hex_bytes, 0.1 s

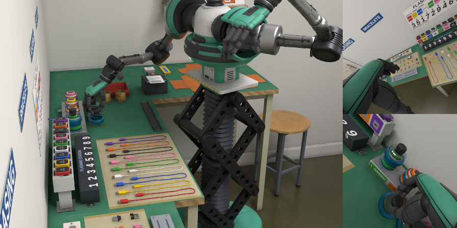R -325 766 1821, 0 100 1, -89 0 -45, 23, tips 15 28 124, 24 66 125, 6 66 125, -10 40 61, -21 40 55. L 206 355 1293, 0 100 0, 88 0 48, 96, tips 15 12 123, 21 -106 124, 4 -106 125, -13 -107 122, -28 -104 102. Base. Camera 1634, 0 39 92, 100 0 0

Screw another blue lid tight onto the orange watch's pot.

7FA80B78F80B80272BE987FE81A7F97FF7EA7FF8017E67FA8008007F3800800800800800800800800800000800800800800800800800800800800800800800800800800800800
